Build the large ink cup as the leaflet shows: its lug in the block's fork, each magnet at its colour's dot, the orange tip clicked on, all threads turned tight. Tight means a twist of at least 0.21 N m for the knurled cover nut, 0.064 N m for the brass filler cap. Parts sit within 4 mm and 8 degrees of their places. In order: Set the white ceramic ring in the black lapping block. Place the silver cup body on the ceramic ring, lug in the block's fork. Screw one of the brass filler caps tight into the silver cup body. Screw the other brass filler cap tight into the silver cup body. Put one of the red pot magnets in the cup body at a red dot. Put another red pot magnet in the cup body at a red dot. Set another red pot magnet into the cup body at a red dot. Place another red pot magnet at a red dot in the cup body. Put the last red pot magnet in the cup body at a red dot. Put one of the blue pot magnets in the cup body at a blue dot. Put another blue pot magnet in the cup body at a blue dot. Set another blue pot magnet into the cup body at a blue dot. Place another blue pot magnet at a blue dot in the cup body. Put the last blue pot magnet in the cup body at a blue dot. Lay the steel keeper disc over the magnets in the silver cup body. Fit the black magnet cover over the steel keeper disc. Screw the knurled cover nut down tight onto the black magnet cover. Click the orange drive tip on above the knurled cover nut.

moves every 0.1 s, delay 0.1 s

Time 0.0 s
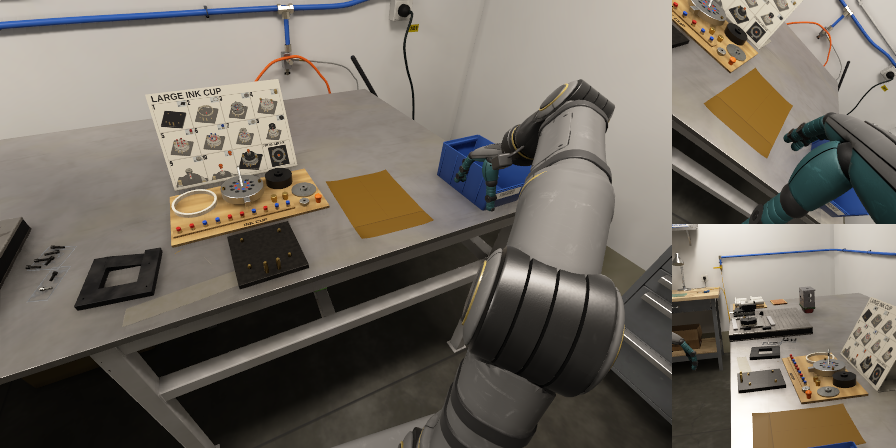C541 R566584378500600500472500596081t513490603i518589604m503590605e537550288

hold
B504501501
B513504505
B526507509
B539510513
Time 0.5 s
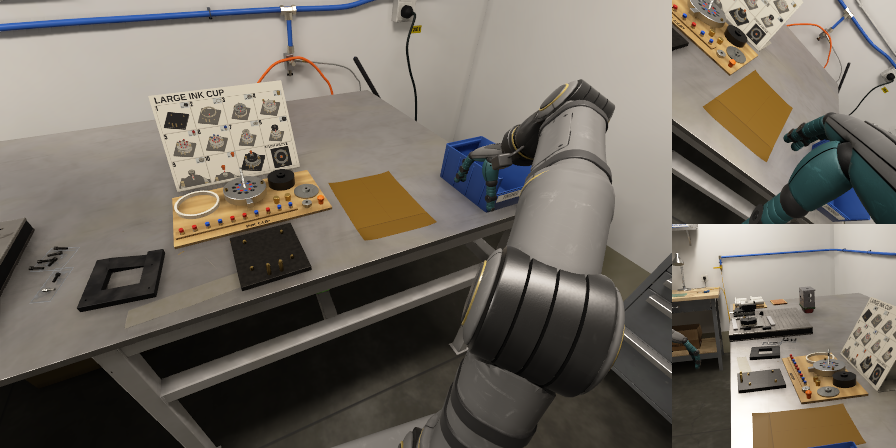C541 R566584379500600500473500596081t513490603i518589604m503590605e537550287

B549513517
R499500502 B555516519
B559517520
B559517520
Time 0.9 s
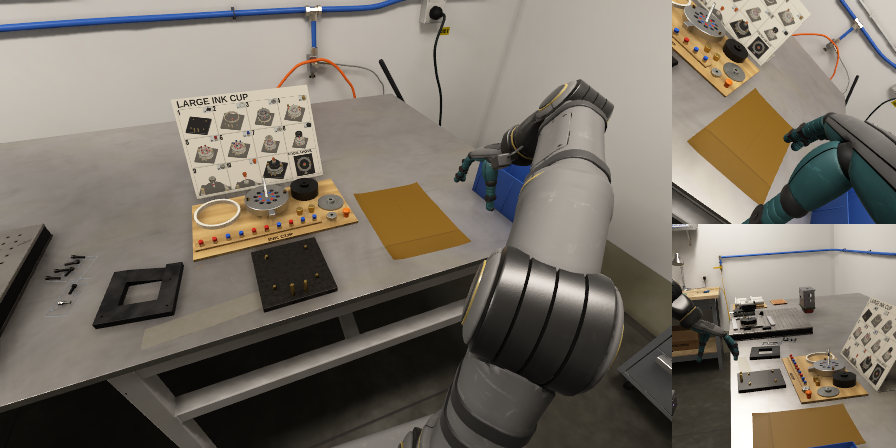C541 R566584379500600500472500596081t513490603i518589604m503590605e539550285

B557516520
B551514518
B541511514
B530508510
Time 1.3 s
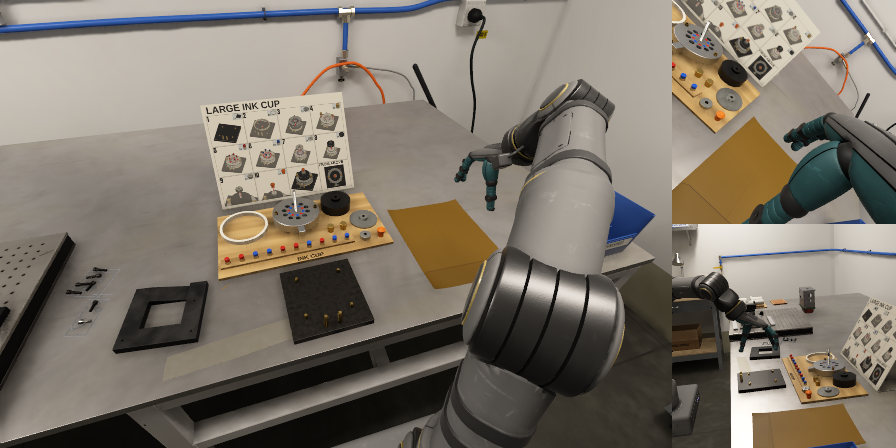C541 R566584378500600500472500596081t513490603i518589604m503590605e539550285

B517505506
hold
hold
hold
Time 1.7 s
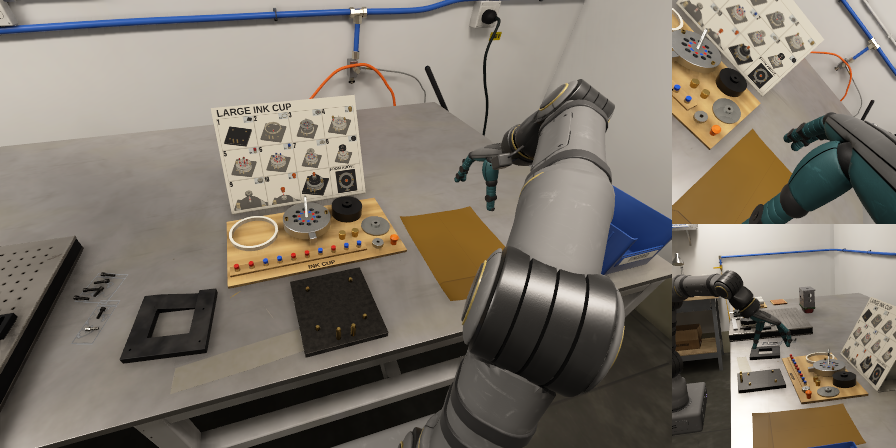C541 R566584378500600500473500596081t513490603i518589604m503590605e537550288

hold
hold
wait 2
R500496501e500496500
R500488501e500488500
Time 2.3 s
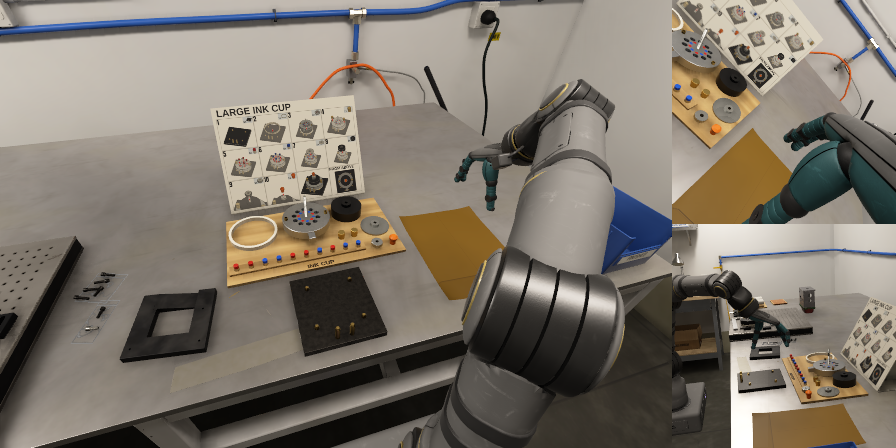C541 R566584378500600500472500596081t513490603i518589604m503590605e537550288

R500479500e500480500
R500471500e500476501
R500470500e500475501
R500471501e501475501
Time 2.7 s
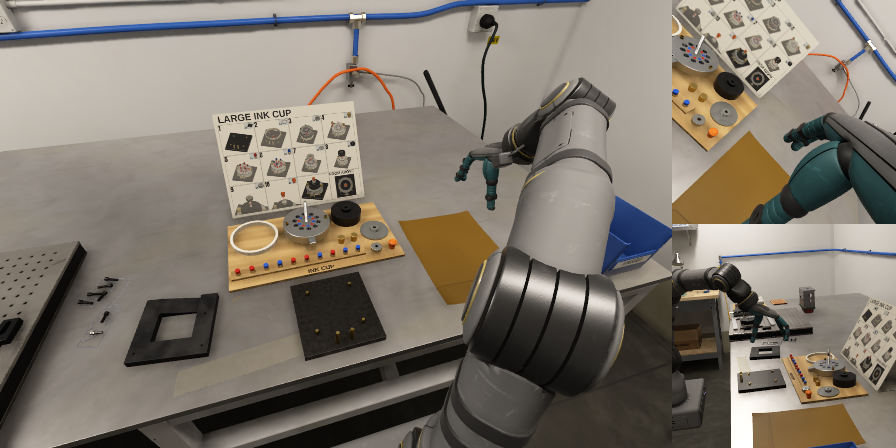C541 R566583378500600500473500596081t513490603i518589604m503590605e537550288

R500474501e501475500
R500476501e500475500
R500482500e499475499
R500490500e499483499
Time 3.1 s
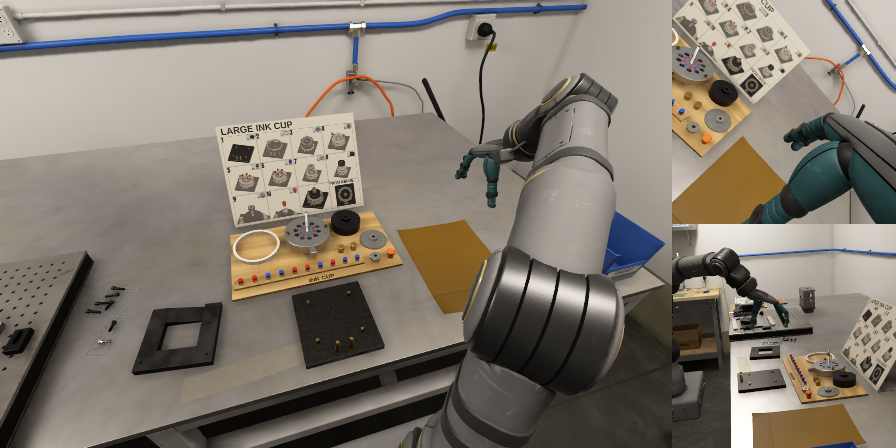C541 R566582379500600500473500596081t513490603i518589604m503590605e537550288

hold
R500499501
hold
hold
R491503502500501500500t500503501i500497501m500497500
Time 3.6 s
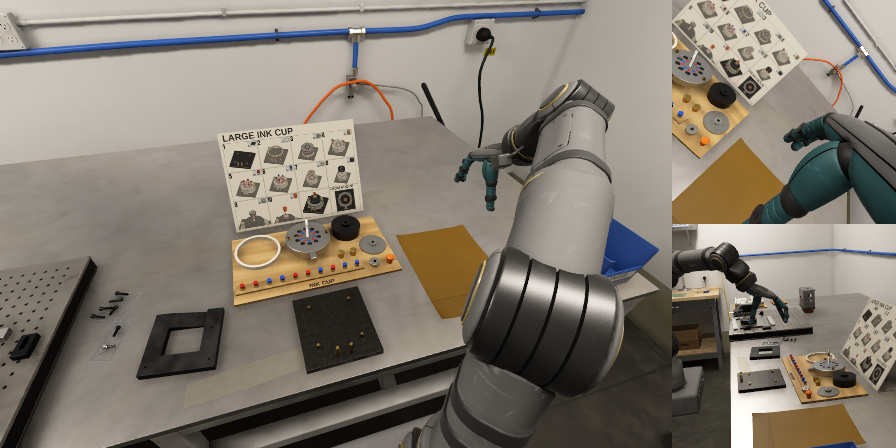C541 R566584378500600500472500596081t513490603i518589604m503590605e537550288

R481507503500502500500t500509501i500491501m500491500
R467512505500503500500t500512501i500489501m500488500
R454516507500504500500t500512500i500488500m500488500
R439523510500505500500t500511500i500490500m500488500
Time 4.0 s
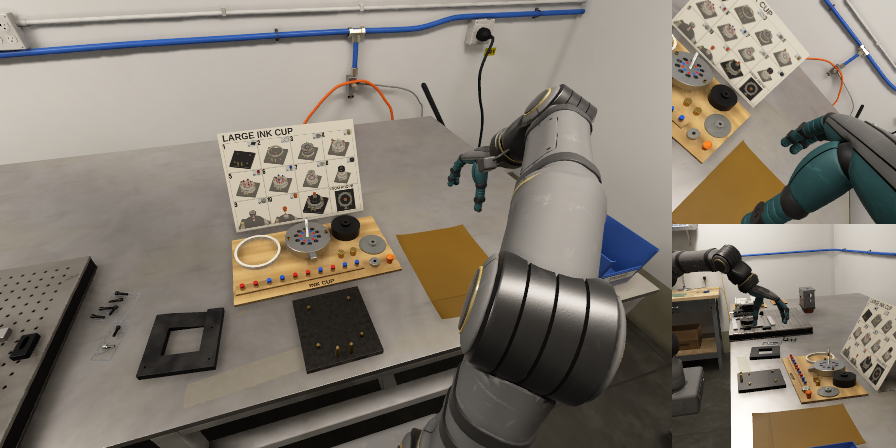C541 R560586379500600500474500597070t513498605i518580606m503582605e535550285

R427527512500506500500t500511500i500489500m500488500
R419530513500507500500t500513500i500489500m500488500
R416531513500508500500t500512500i500489500m500488500
R415532513500508500500t500510500i500488500m500488500
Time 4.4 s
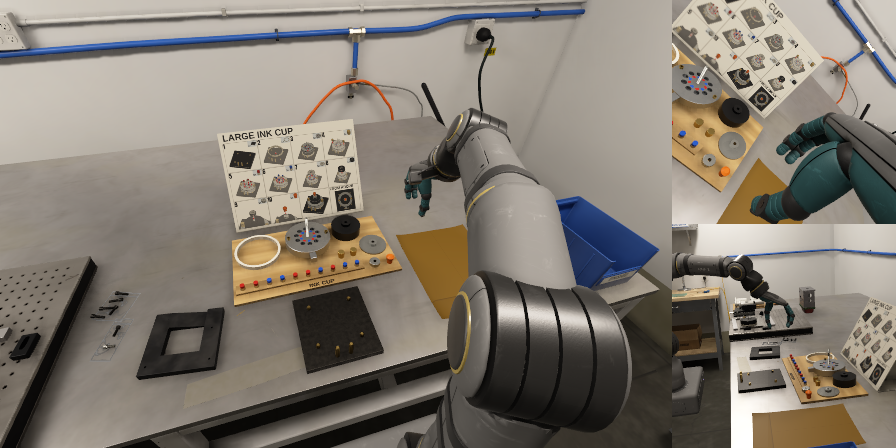C541 R540594382500600500480500598047t513509605i518569606m503569605e531549281

R415532513500507500500t500509500i500494500m500495500
R415532513501507501500t500503500i500494500m500495500
R415532513501508501500t500504500
R415532513501508501500t501506498i500493498m500496499
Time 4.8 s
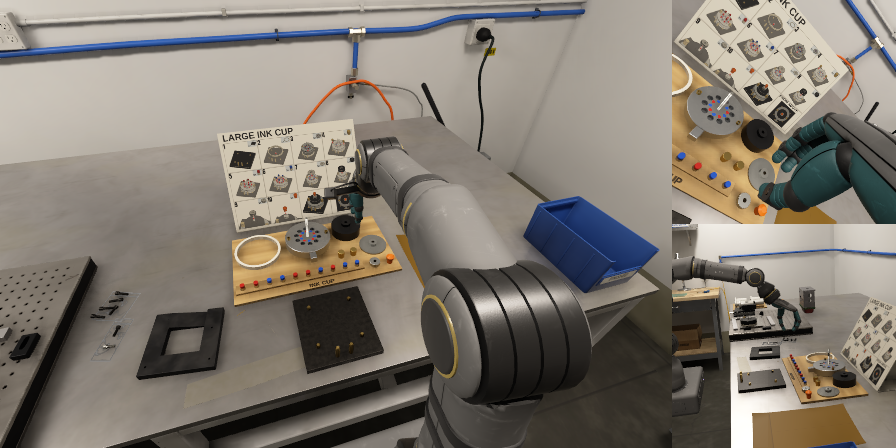C541 R511605387501600499489501599023t513522605i518557606m503557605e528550286

R415532513500508500500t500502500i500499500m500499500
R416532513501508500500i500501500
R416532513501508501500
R416532513501508501500
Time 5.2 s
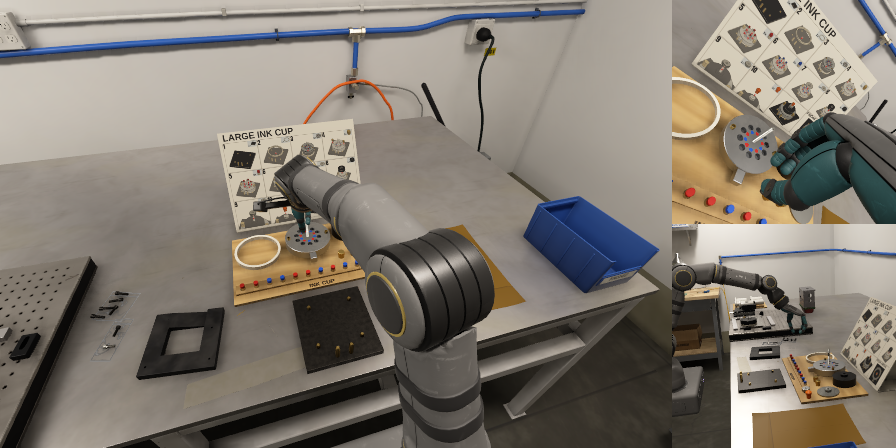C541 R477618391501600499500501600016t513525604i518553605m503554605e518555299

R420532512501508501500
R432535510501507500500
R447537508501505500500
R469533506
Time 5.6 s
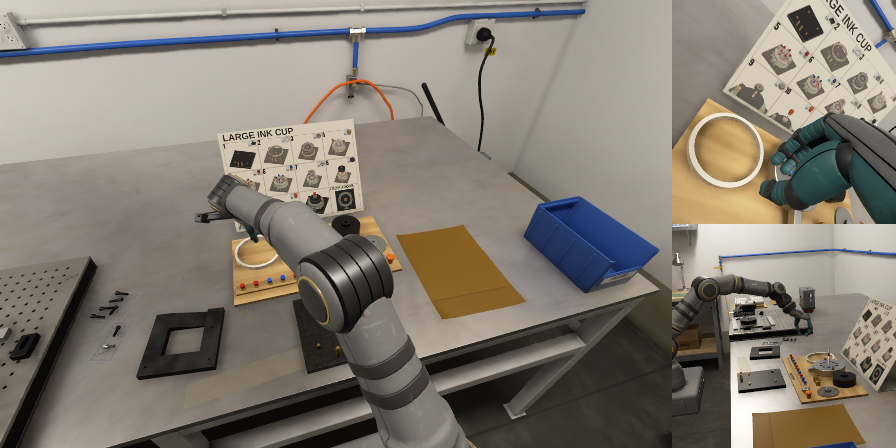C541 R448629395500600500509500600017t513524605i518554605m503554605e500570311

R487526504500502501500
R498515502500501501500
hold
hold
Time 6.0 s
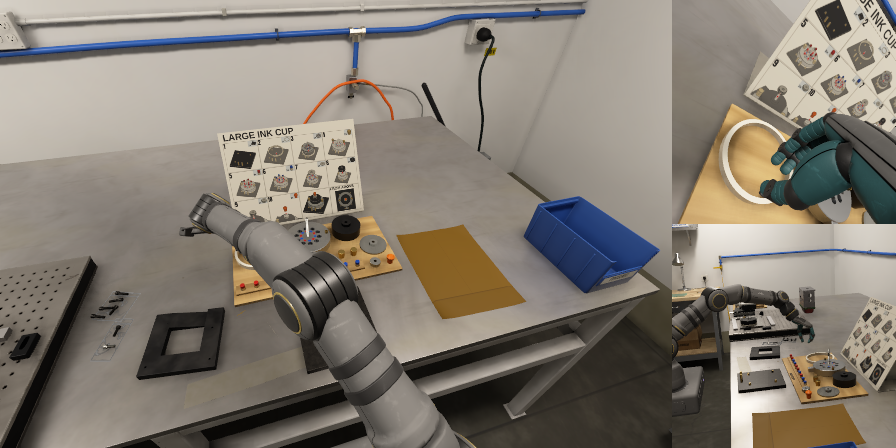C541 R440639396501600500512500599017t513524605i518554605m503554605e493580314

hold
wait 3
R502499500
hold
hold
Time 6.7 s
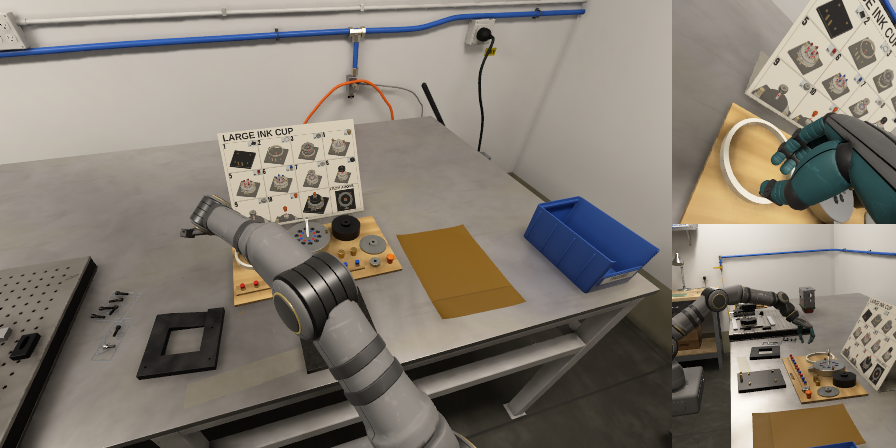C541 R440640396500600500512500599017t513524605i518554605m503554605e493579314

hold
R501494501
R501492501
R502503501
R502519500
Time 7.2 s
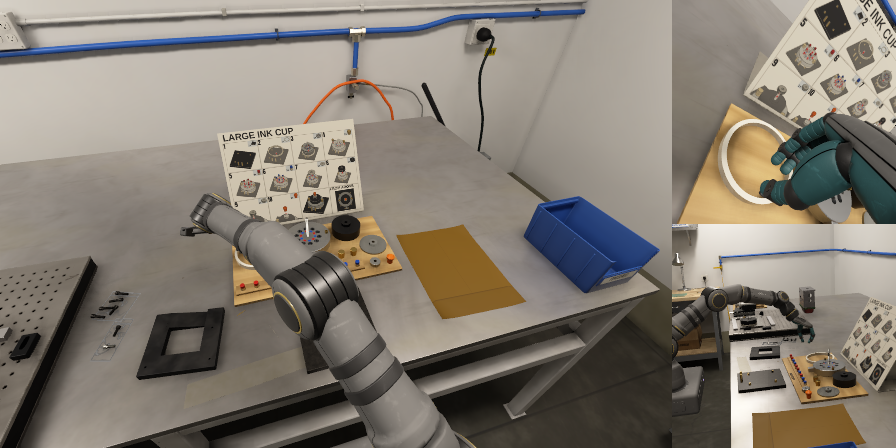C541 R440639397500600500512500599017t513524605i518554605m503554605e494579314

R502532500
R502536500
R501531500
R501521500
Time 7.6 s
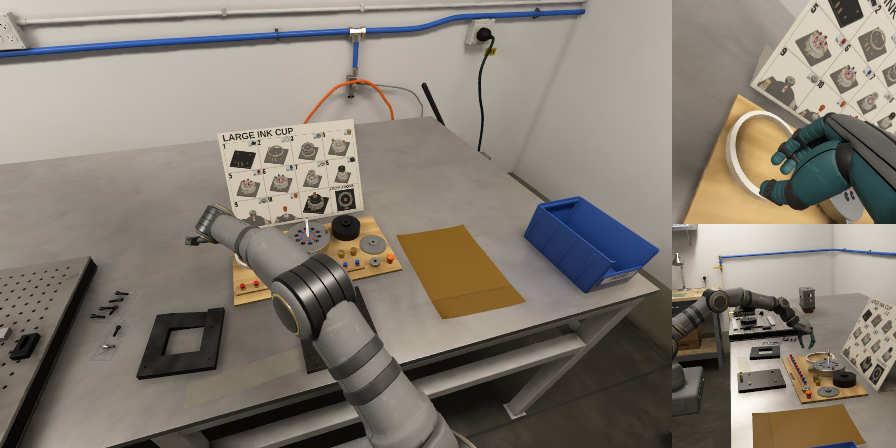C541 R441647397500600500512500599017t513524605i518554605m503554605e493581315

R501511500
hold
hold
hold
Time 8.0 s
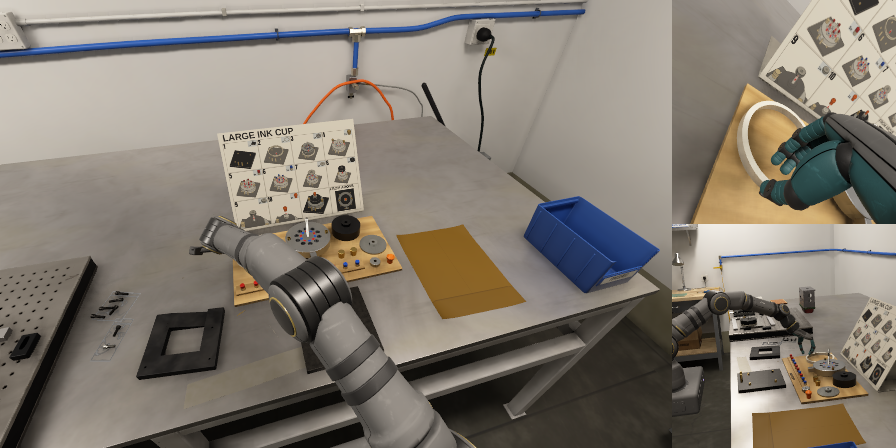C541 R441653397500600500512500599017t513524605i518554605m503554605e492583315

R501502501
R501506501
R501509501
R501511501
R501510500
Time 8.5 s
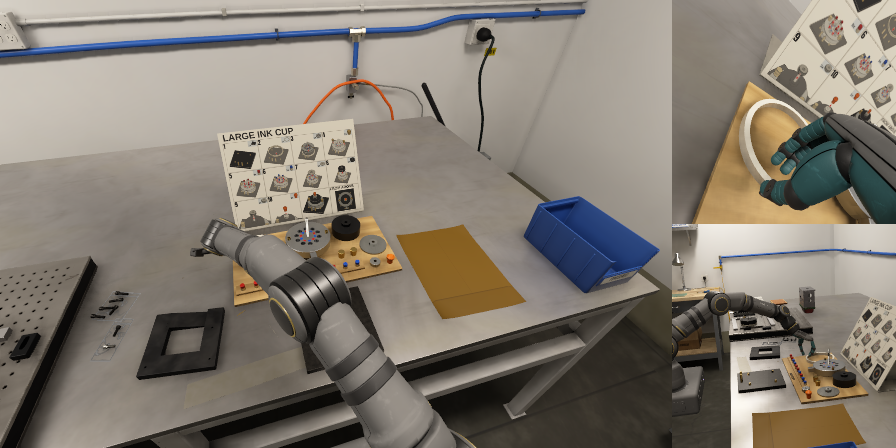C541 R441655397500600500512500599017t513524605i518554605m503554605e491584315

R501509500t500504500i500497500m500497500
R501506500t500506500i500495500m500495500
R501504501t500506500i500495500m500494500
Rt500506500i500495500m500494500
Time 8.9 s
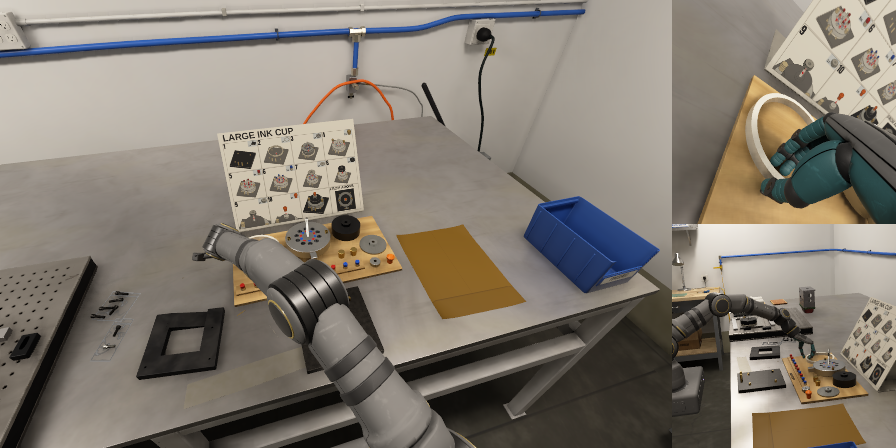C541 R441658397500600500512500599012t513527605i518552605m503552606e491585316

R501502500t500506500i500495500m500494500
Rt500507500i500494500m500494500
Rt500504499i500496500m500498499
Rt501515494i499492496m500495497
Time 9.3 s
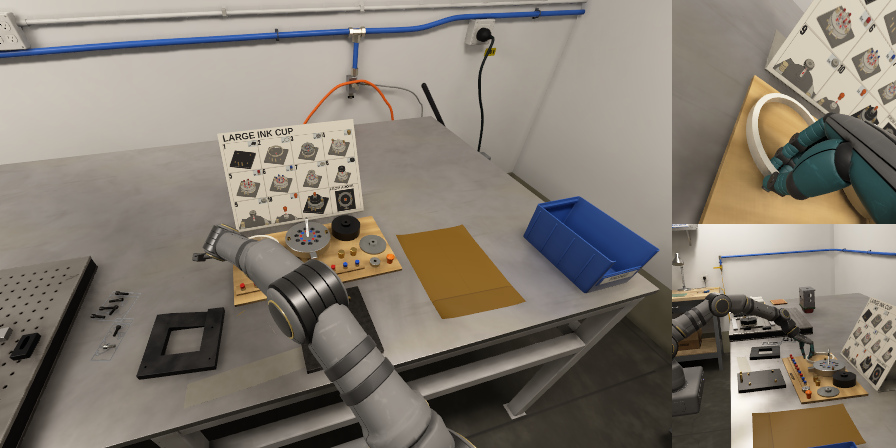C541 R441658397500600500512500599004t513530606i518547606m503546606e491585316

Rt503526487i499485492m501492495
Rt504534481i498480489m501489494
Ri497481490
Rm500489494
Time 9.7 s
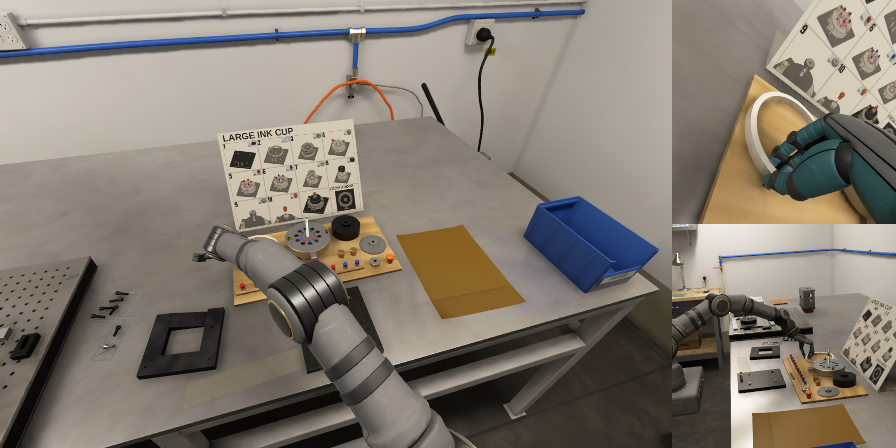C541 R441658397500600500512500599000t513532605i522544605m504546605e491585316

R501501501
R502495501503500499500t505532483
R501488500507500499500
R501476499513500499500
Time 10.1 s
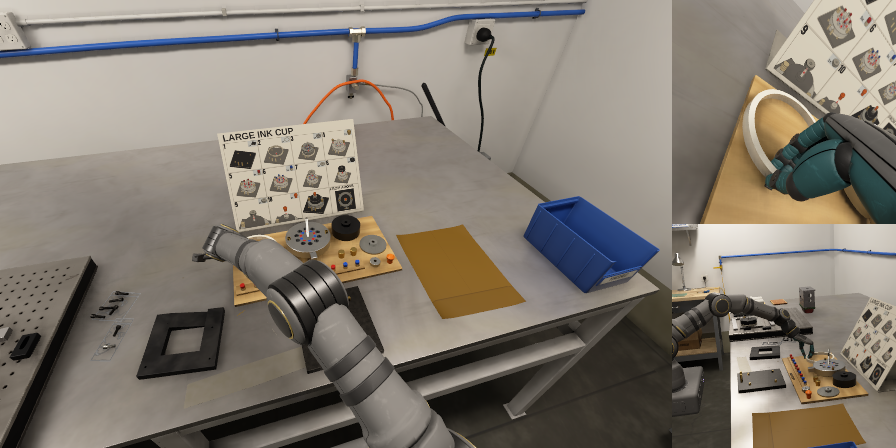C541 R441658397500600501512499599000t512533605i517545605m505546605e491585316

R500467497517500498500e496477477
R502461495520501497500
R505460491521504497500t507530484i499479489m499486492
R515465479518515496500
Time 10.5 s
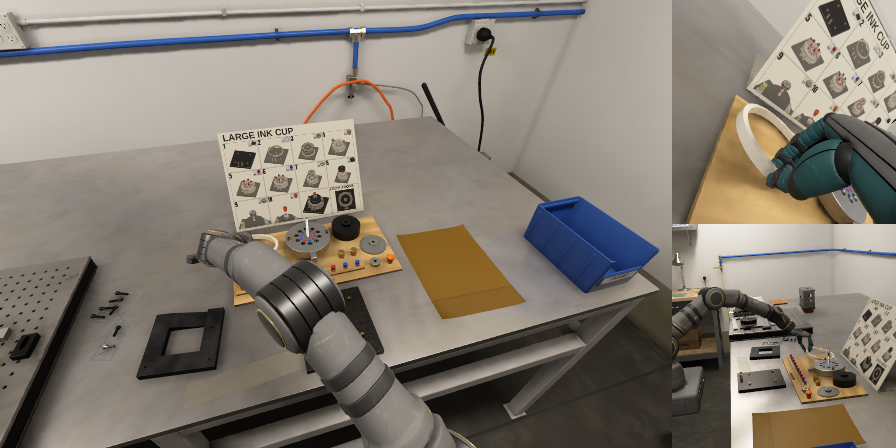C541 R441649397503598519511481598000t511535604i517547606m505548607e489578308

R527473465513526497500
R538484453507536497500t507528484m496483490
R545492447503541499500
R548497443500544499500
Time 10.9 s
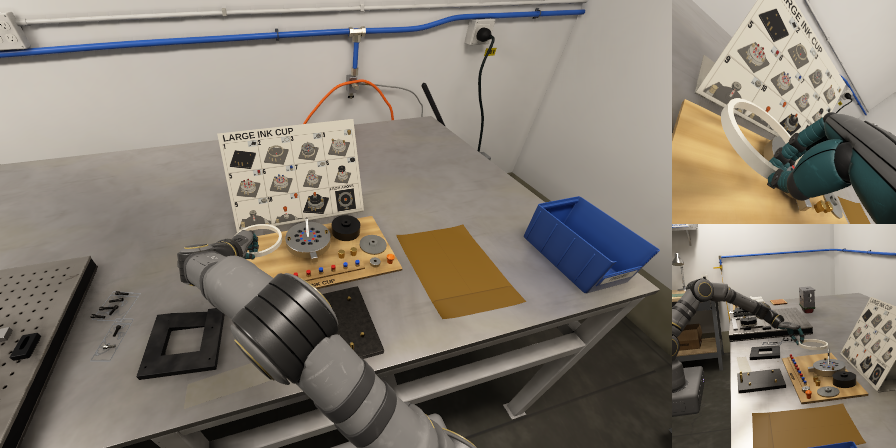C541 R449639387513593533534464587000t510535604i518545605m507549607e487571297

R548499442499545500500
R548500442498545500500t510529485m502485492
R547501445497544501500
R540509453496537504500
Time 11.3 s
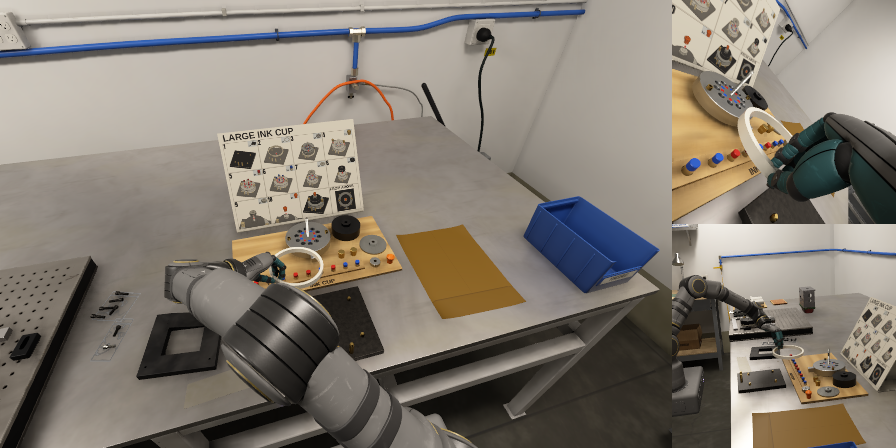C541 R464638370525593525569464563000t511534604i518546606m502547606e488568292

R530517465495528507500
R519524479494517510500i498478488m500485491
R510526490495509511500
R504524497496503510500
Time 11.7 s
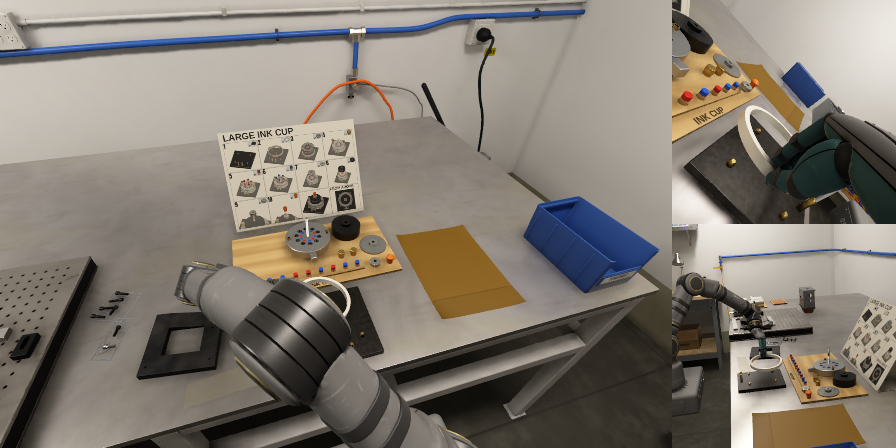C541 R477642354527596510591471531000t512534604i518547606m505547606e490565291

R502519500497501508500m503488493
R502511500498500505500t505529484m503491494
R501505500
hold
